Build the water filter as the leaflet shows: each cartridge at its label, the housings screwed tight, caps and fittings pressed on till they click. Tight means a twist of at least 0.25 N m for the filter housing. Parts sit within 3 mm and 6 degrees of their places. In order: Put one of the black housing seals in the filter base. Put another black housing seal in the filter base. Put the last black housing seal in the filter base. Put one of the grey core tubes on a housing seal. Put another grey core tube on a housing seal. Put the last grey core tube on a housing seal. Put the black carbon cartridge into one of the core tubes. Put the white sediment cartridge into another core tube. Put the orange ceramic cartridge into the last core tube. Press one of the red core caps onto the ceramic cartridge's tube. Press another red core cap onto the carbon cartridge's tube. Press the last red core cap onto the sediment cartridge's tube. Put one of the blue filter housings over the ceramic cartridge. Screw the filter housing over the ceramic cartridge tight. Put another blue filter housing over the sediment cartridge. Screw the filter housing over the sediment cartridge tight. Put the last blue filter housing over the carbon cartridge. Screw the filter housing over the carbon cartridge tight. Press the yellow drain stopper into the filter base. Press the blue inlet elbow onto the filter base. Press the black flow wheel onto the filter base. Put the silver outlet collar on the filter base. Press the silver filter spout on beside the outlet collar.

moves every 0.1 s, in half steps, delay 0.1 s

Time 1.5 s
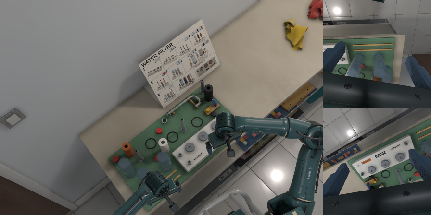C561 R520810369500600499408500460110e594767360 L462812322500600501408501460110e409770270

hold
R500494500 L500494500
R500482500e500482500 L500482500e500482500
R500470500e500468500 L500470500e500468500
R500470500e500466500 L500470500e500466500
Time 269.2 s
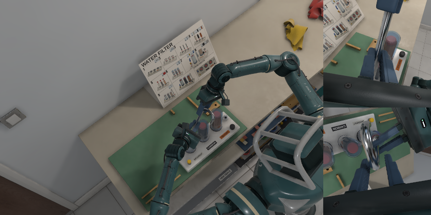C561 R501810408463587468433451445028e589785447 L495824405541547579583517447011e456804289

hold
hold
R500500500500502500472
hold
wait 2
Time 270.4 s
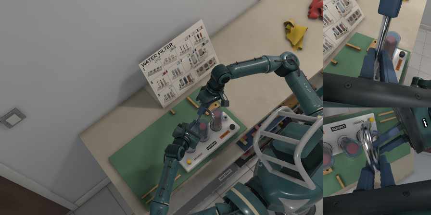C561 R501811408462587469432451445011e589786447 L495824405541546579583517447011e456804289

hold
hold
hold
hold
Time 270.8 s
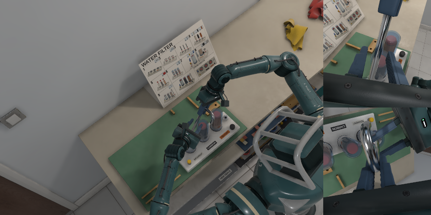C561 R501811408462587469432451445011e589786447 L495824405541547579583517447035e456804289

L494492490
L484482470
L477480456498506502500
L477488452494518508500
R506488502 L479498458490528512500
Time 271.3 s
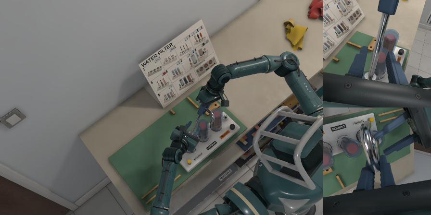C561 R501811407462587469432451445011e589786447 L493821400541547578582518446035e458804283

R518470502502500496500 L480504462488532516500
R544460511506500490500 L482508464486534516500
R572464525510500486500e540466504 L482510464486534518500
R592476541512500484500e560470511 L482510464488534518500
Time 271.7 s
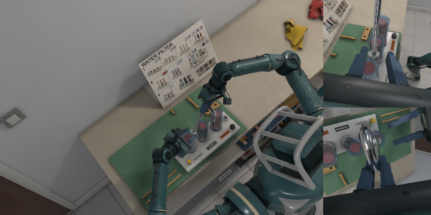C561 R505806408465589471431454444011e591783447 L488822391551558564567520428035e458804282

R601486547512500482500 L480510464488534518500
R603496549514500482500 L478510464486534516500
R601502551514500482500 L478510464486534518500
R587524551514500480500 L480510464486534518500
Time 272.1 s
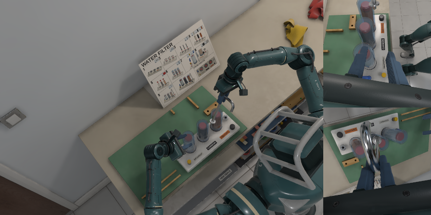C561 R525802418475595479426467441011e605779450 L484824383557569544544520413035e457804286

R561556549514500478500 L480510462486534518500e496486520
R525586542514500478500 L476510462486534518500
R494600534514500480500e484524506 L474510464488534518500
R478602526512500484500 L474510464490532518500
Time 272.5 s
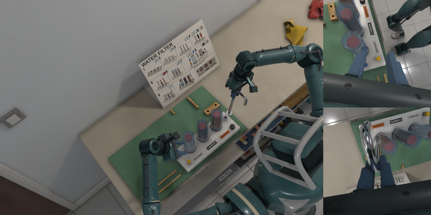C561 R538812428488599489423484438011e612782452 L480826375555580523519515403035e456801290

R472602522512500486500 L476508464494532518500
R476590518510500488500 L476508466498534520500
R484572514508500492500 L474508468504534520500
R492546508504500496500 L474508468506534522500
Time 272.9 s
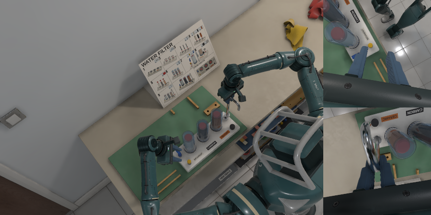C561 R533833432499600498422498437011e605788453 L475828368547588507494511401035e456800292

R496520502502500498500 L474508468506532522500
L474508468506532522500
R500498500 L472508468506534520500
L472506468506534520500
